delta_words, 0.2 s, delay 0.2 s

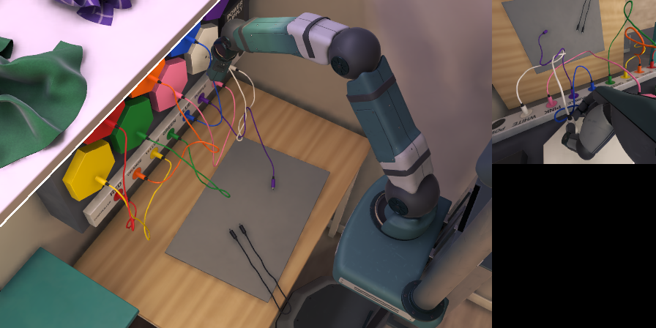R -73 1050 1053, -20 51 84, -31 78 -55, 2, tips 19 33 108, 18 56 108, 6 45 63. Base. Camera 1493, 1 83 55, 100 -1 0

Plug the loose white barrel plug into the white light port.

R right 0 close 2t502521487i504481487m500500500 B500500500
